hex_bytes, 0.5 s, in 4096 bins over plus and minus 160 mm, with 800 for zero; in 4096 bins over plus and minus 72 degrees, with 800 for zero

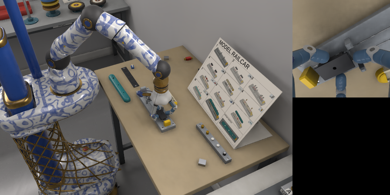R 34 918 902, -1 100 2, 59 -1 81, 41, tips 0 -29 133, 25 14 132, -25 14 133. Base. Camera 950, -2 67 74, 100 3 0

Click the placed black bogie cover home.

7CC7E67967FE7F0800E378008A87FF7707A98088927AE7FC800800800
